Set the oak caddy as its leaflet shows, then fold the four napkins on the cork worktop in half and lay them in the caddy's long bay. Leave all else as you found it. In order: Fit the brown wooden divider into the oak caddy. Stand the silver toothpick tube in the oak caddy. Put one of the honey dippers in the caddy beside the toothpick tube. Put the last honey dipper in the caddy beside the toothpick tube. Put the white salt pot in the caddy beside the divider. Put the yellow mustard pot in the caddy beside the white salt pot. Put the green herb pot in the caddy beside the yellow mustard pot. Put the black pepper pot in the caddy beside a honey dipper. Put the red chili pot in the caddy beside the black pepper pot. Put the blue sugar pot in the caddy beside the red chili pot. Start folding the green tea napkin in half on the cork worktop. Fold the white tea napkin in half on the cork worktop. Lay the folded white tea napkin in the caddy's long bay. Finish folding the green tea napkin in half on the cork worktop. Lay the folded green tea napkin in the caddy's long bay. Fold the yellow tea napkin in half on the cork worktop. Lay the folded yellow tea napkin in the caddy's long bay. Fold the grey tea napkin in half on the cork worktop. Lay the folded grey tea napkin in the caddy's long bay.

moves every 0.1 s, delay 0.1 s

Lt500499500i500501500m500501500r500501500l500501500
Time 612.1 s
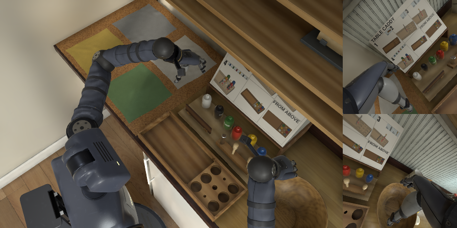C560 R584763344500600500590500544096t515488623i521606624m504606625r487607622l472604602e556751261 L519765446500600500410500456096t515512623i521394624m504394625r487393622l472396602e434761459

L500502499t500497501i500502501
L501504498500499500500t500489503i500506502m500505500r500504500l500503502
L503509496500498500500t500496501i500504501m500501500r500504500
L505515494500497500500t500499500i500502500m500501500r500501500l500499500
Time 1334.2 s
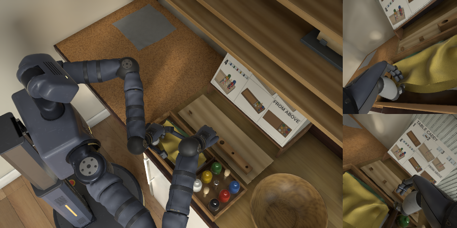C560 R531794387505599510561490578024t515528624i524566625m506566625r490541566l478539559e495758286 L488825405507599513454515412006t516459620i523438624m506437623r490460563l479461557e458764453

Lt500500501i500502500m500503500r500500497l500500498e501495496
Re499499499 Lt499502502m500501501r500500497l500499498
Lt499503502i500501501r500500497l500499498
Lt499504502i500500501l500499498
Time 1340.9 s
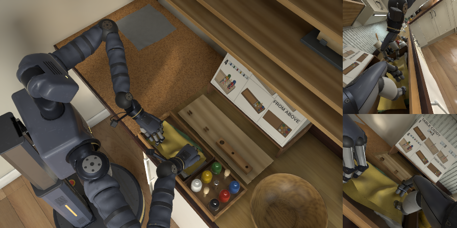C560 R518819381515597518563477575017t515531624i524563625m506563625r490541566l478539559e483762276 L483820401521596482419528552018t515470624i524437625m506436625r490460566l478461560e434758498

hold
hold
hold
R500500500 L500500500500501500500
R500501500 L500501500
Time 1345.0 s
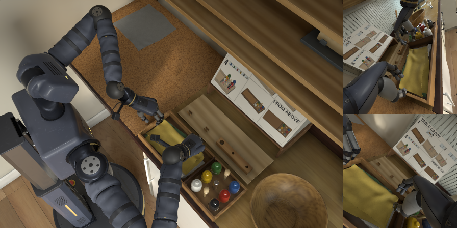C560 R520802384508599509564488576029t515525624i524569625m506569626r490541566l478539559e490760281 L481804418515599498402515512030t515475624i524431626m507431625r490460566l478461560e430739498

Le501495498
hold
L500500500500500500500
L500500500
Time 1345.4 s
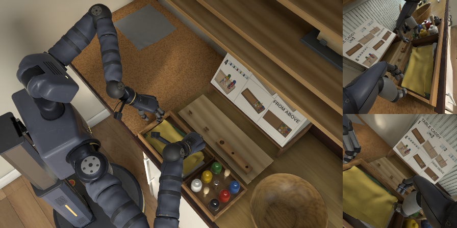C560 R520801384507599508564489576030t515525624i524569625m506570626r490541566l478539559e490760282 L481804419514599499401514509030t515475624i524431626m507431625r490460566l478461560e430737497

L500500501t500501500i500499500m500499500
L500500506500499501500
L499500513500497501500t501503500i500497500m500497500
L499500524500495501500
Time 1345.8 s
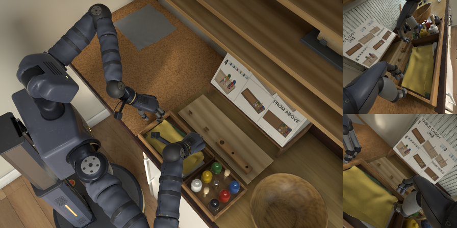C560 R520801384507599508564489576030t515525624i524569625m506570626r490541566l478539559e490760282 L481804420513599499401514508031t514476624i524430626m507430625r490460566l478461560e430738498

L499500535500492501500t500504500i500497500m500497500
L499499545500490502500t500504500i500497500m500497500e470500521
L499499550500489502500i500497500m500497500e465498522
L499500552500488502500t500504500i500496500m500496500e464500521
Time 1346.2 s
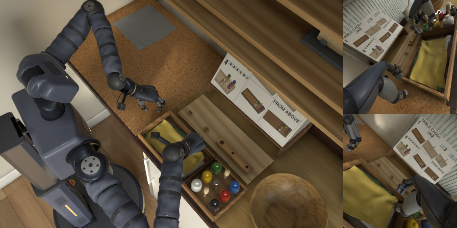C560 R520801384507599508564489576030t515525624i524569625m506570626r490541566l478539559e490760281 L481804436511599501401511495040t515481624i524426626m507426625r490460566l478461560e416738508

L499500552500488502500e464502519
L499500553500488502500t500505500i500495500m500495500e464503517
L499500553500488502500i500497500m500497500e466503514
L499500552500489502500t500506500i500495500m500495500
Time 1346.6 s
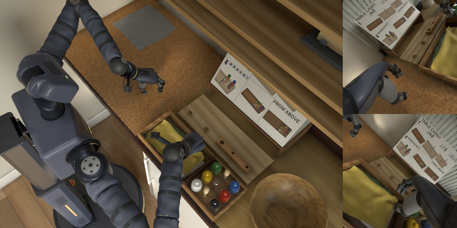C560 R520801384507599508564489576030t515525624i524569625m506570626r490541566l478539559e490760281 L480804459508600502403508477049t515485624i524421626m507421625r490460566l478461560e400739515

L499501552500489502500t500503500m500497500
L499503552500490502500t500505500i500495500m500495500
L500505551500491502500t500503500e476506506
L500507550500493501500t500505500i500496500m500496500e479505504
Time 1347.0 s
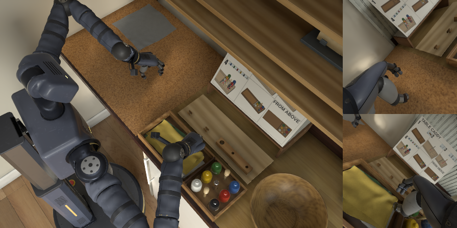C560 R520801384507599508564489576030t515525624i524569625m506570626r490541566l478539559e490760281 L480804479505600502407506464057t515489624i524417626m507417625r490460566l478461560e391742518

L500508549500494501500i500497500m500497500
L500508549500494501500t500504500i500496500m500496500
R499500500 L501509549500494500500t500504500i500496500m500496500
L501510550500494500500t500504500i500496500m500496500
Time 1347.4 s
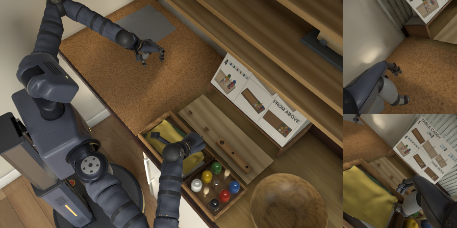C560 R520801384507599508564489576030t515525624i524569625m506570626r490541566l478539559e490760281 L479808503503600502411503454068t515495624i524412626m507412625r490460566l478461560e381746520

L500510550500494501500t500504500i499496500m500496500e493505501
L500509549500494501500t500503500e495504501
L501508549500494500500t500504500i500496500m500496500e498505501
L501509548500494500500e500506501
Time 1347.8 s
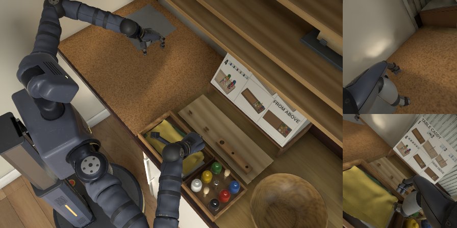C560 R520801384507599508564489576030t515525624i524569625m506570626r490541566l478539559e490760281 L480812524502600501416502446077t515499624i523407626m507407625r490460566l478461560e379748521

L501510547500495500500t500503500i500497500e504504500
L501511542500496500500m499499500
L502511536500496500500
L502512528500496500500m500499500
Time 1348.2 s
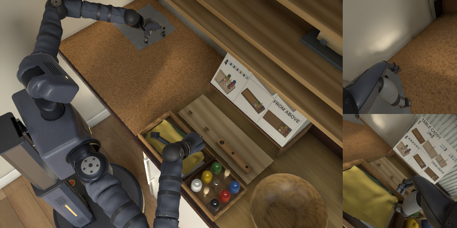C560 R520801384507599508564489576030t515525624i524569625m506570626r490541566l478539559e490761281 L480816542501600501419501441083t515503624i524404626m507405625r490460566l478461560e381750521

L502513523
L502513519501498500500
L502511516
L502507511
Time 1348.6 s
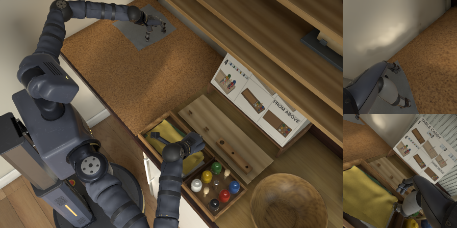C560 R520801384507599508564489576030t515525624i524569625m506570626r490541566l478539559e490761281 L481822553501600501422501438084t515503624i524403626m507404625r490460566l478461560e385754521

R500500500 L501505507500499500500
hold
hold
hold
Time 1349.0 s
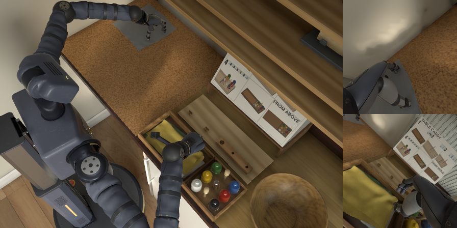C560 R520801384507599508564489576030t515525624i524569625m506570626r490541566l478539559e490761282 L481824556501600501422501437084t515503624i523403626m507404625r490460566l478461560e386755521

L500501500
L500502501
L500504501500501500500
L500506501500502500500
L499508501
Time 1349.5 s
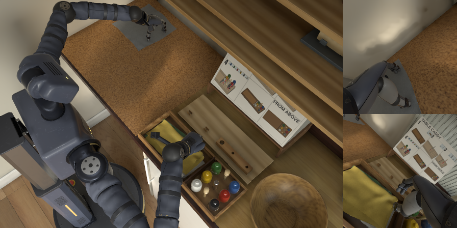C560 R520801384507599508564489576030t515525624i524569625m506570626r490541566l478539559e490761282 L481825556501600501422501437084t515503624i524403626m507404625r490460566l478461560e387755521

L499507502500501500500
L500506502500501500500
L501505500500501500500
L502503496500501500500
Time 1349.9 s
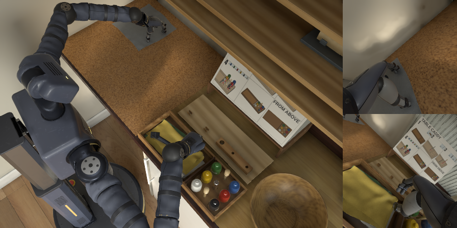C560 R520801384507599508564489576030t515525624i524569625m506570626r490541566l478539559e490761282 L481828557501600501421501439084t514503624i523403626m506404625r490460566l478461560e387757521

L504503493t501499500
L507503489e506497499
L509503485
L511503481500501500500t504499500
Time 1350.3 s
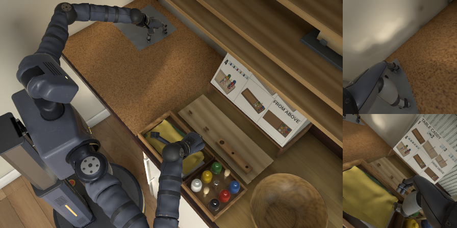C560 R520801385507599508564489576030t515525624i524569625m506570626r490541566l478539559e491760282 L483828554501600501420501440084t513503624i523403626m506403625r490460566l478461560e389756521

L512503480
L513503478499502500500t504499501
L513503478t505499501
L513503477
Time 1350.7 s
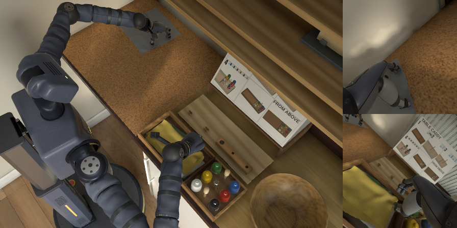C560 R520801384507599508564489576030t515525624i524569625m506570626r490541566l478539559e490760282 L488829546501600501419502441084t513503624i523403626m506403625r490460566l478461560e392756520

L514503476500502500500m501501501e512496497
L514503476
L514503476t506500500
L513503477499501500500m501501500
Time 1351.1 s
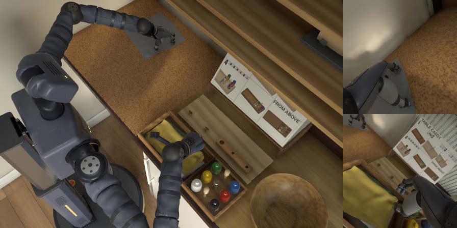C560 R520801384507599508564489576030t515525624i524569625m506570626r490541566l478539559e490760282 L494828537501600501418502443084t514502624i523403626m506404626r490460566l478461560e397754519

L513503477
L512503477
L512503477500502501500t498500500m502501500
L512503477t497500500
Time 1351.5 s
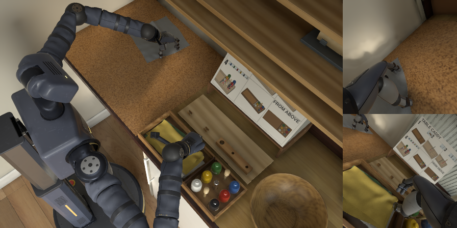C560 R520801384507599508564489576030t515525624i524569625m506570626r490541566l478539559e490760282 L499829528501600501418502443084t519503624i523403626m506404625r490460566l478461560e402755518

L512503476t497500500e513499495
L512503476499501500500t498500500e515497494
L512503476
L511503476
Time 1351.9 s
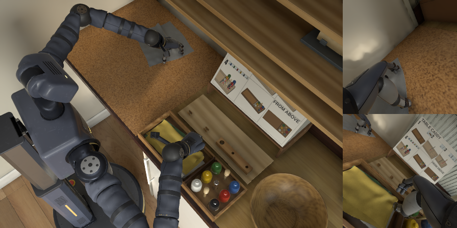C560 R520801384507599508564489576030t515525624i524569625m506570626r490541566l478539559e490760282 L504829519501600501417502445084t513503624i523403626m506404625r490460566l478461560e408754515

L512503476499501501500
L512503477t502499500
L512503477
L512503476499501500500m502500500
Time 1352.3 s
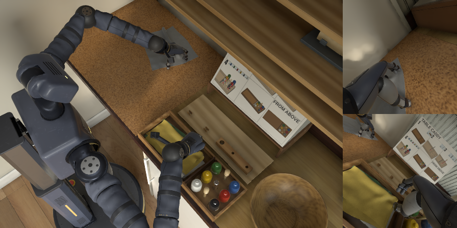C560 R520801384507599508564489576030t515525624i524569625m506570626r490541566l478539559e490760282 L509829510501600501417502445084t515502624i523403626m506404625r490460566l478461560e414754513

L512503476e514499492
L511503476499502501500m502500501e515498491
L512503476m501500501
L512503477
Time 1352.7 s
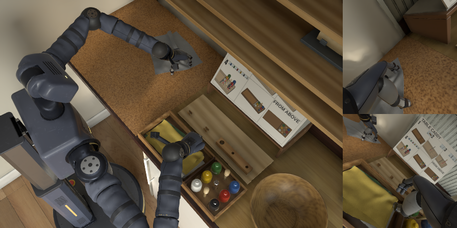C560 R520801384507599508564489576030t515525624i524569625m506570626r490541566l478539559e490760282 L514829501501600501416502446084t515502624i523403626m506403625r490460566l478461560e420754509

L511503477
L510503479
L508502482m502502501
L506500487
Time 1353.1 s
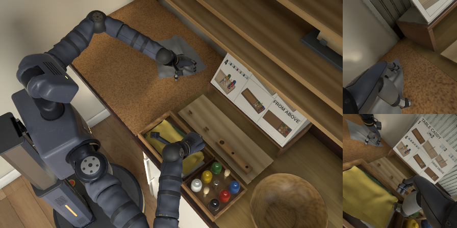C560 R520801384507599508564489576030t515525624i524569625m506570626r490541566l478539559e490760282 L518829493501600501416502446084t515502624i523403626m506403625r490460566l478461560e425755506

L504497491
L502494495500501500500m501502500
L500492499m499500499
L499493500e499493500
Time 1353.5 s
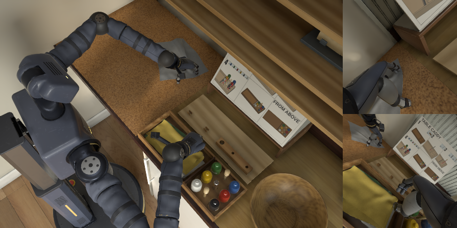C560 R520801384507599508564489576030t515525624i524569625m506570626r490541566l478539559e490760282 L520827489501600501415501447083t515502624i523403626m508405626r490460566l478461560e426754505

L500496500
L500498500
hold
hold
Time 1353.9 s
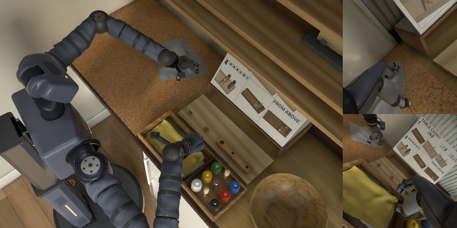C560 R520801384507599508564489576030t515525624i524569625m506570626r490541566l478539559e490760282 L520825489501600501415501447083t515502624i523403626m507404625r490460566l478461560e426753505

hold
R499499503 L498497502500501500500t500499500i500502500m500501500
R499499508499501501500i500501500m500499500 L497494505499502501500t500495500i500503500m500504500
R498497515499502501500t501504499i500499500m500497499 L494489508499503501500i500504500m500505500
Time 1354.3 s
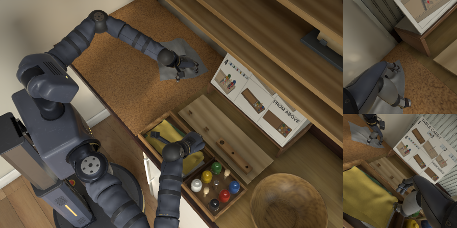C560 R519801386507599508564490576030t515525624i524569625m506569626r490541566l478539559e492760283 L519824490500600501414501448080t515501624i523405626m507406625r490460566l478461560e425752505

R497496521498504501500t500502500i500498500m500498500e522493523 L491484512499504502500t500494500i500507500m500505500
R495496527498505502500t501505499m500497499e528490530 L488481515499505502500t500494500i500504500m500505500
R494496532498505502500t500500501i500498500m500499500 L485480518498506502500t500494500i500507500m500505500
R492498536497506503500t500504499i500498499m500497499 L482484521498507503500t500494500i500503500m500505500
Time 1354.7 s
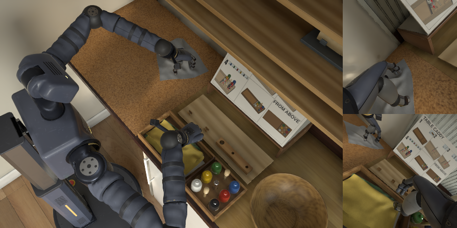C560 R518800397504600505569493572023t515529624i524567625m506566625r490541566l478539559e504757296 L514817496498600499411498454066t515493624i523412626m507412625r490460566l478461560e418749510

R491500540497506503500t500499501i500499501m500500501 L481488525498507503500t500495500i500507500m500505500e477494512
R489502543497507503500t500504499i500498500m500498500 L480494527498507502500t500495500i500504500m500505500e476498512
R487503545497507504500t500498501i500500501m500501501 L478496528498507502500t500496500i500504500m500505500e474501512
R486504546498507504500m500501500 L477497528499507503500t500496500i500504500m500505500e476502510
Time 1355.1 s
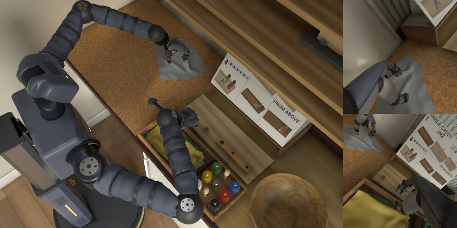C560 R513800415499600500576501564020t515530624i524565625m506565625r490541566l478539559e516753320 L505813507494600497407493464054t515487624i523418626m507418625r490460566l478461560e407748515

R486504546498507504500i500501500 L477497529499507503500t500496500i500504500m500505500
R487504545498507504500 L477498529498508503500t500496500i500505500m500505500
R487504545498507504500t500499500 L477498529498508503500t500496500i500505500m500505500
R487504545498507504500 L477498529499507503500t500496500i500506500m500505500
